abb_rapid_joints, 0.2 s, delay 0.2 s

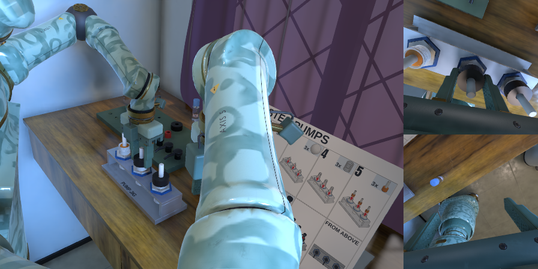R joints 125 53 -82 116 -117 134 -163, 441 -234 283, 0 0 -100, 0 -100 0, 110. L joints 124 45 -117 124 120 -85 126, 440 185 99, 0 0 -100, 44 -90 0, 41. Torso joints 199. Base. Camera 259 -546 614, 37 78 -50, 92 -39 8
T_ROB_R: MoveAbsJ [125.4,53.3,-82.4,116.0,-117.4,133.9,-163.0], vmax, fine, tool0;
T_ROB_R: g_MoveTo 110.0;
T_ROB_L: MoveAbsJ [124.4,45.0,-116.7,124.1,119.6,-85.4,126.0], vmax, fine, tool0;
T_ROB_L: g_MoveTo 41.0;
Set_torso [199.5];
Set_base [0.0,0.0,0.0];

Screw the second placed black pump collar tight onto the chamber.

T_ROB_R: MoveAbsJ [125.5,53.2,-82.4,115.9,-117.4,134.0,-163.0], vmax, fine, tool0;
T_ROB_L: MoveAbsJ [121.3,46.2,-113.7,124.1,119.2,-87.6,106.7], vmax, fine, tool0;
T_ROB_L: g_MoveTo 35.0;
Set_base [-0.1,-0.2,0.0];
